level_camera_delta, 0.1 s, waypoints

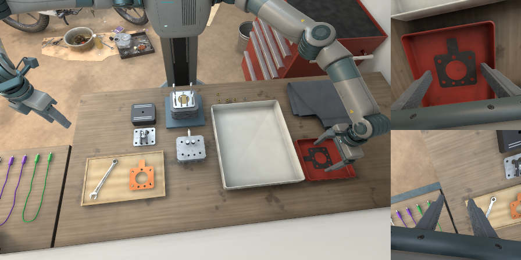R -465 608 326, 0 100 1, 94 0 -34, 54. L 561 783 266, 3 100 -4, -8 4 100, 111. Base. Camera 813, 2 90 44, 100 -2 0

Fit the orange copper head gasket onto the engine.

R568530460499486500524 L481456514500511500500 B500500499
